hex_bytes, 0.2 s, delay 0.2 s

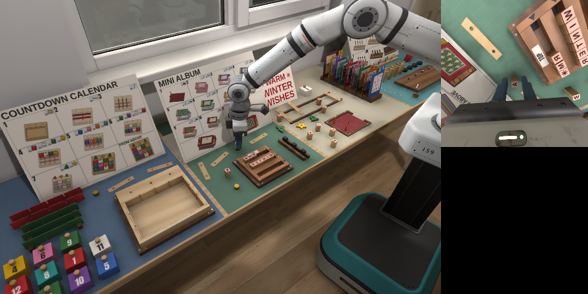R 47 644 773, 0 100 0, 5 0 -100, 30. Base. Camera 1416, -2 65 76, 100 3 0

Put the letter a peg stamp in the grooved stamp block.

800800800800800800EE1800800800
